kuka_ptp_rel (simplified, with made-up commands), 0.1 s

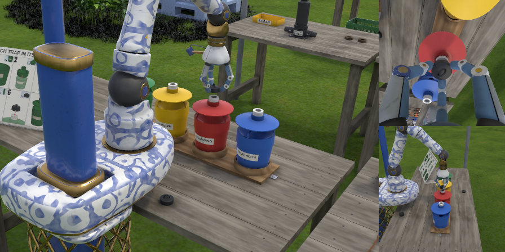R joints -10 13 -18 116 4 52 0, 442 -42 261, 0 -1 -100, 98 -18 0, 38, tips 0 -27 146, 23 13 146, -23 13 146. Torso joints 583. Base. Camera -883 -861 875, 74 51 -44, 58 -81 4

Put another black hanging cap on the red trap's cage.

PTP_REL {A1 0.11, A2 0.47, A3 0.08, A4 0.40, A5 0.21, A6 -0.86, A7 -0.19}
GRIP(23.3)
